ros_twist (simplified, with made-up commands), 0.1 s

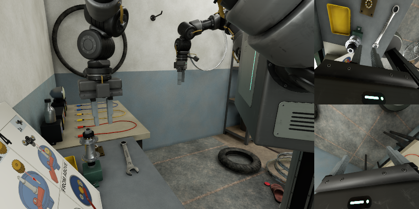R 396 -495 1008, 0 0 -100, 0 100 0, 110. L 521 131 967, 0 0 -100, -72 -70 0, 27. Camera 231 547 1146, 28 -92 -26, -96 -29 1

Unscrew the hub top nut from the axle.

right_twist: {linear: {x: 0.000, y: 0.000, z: 0.000}, angular: {x: 0.00, y: 0.00, z: 0.00}}
right_gripper: {position: 0.110}
left_twist: {linear: {x: 0.044, y: 0.095, z: 0.052}, angular: {x: -0.03, y: 0.00, z: -1.95}}
left_gripper: {position: 0.027}
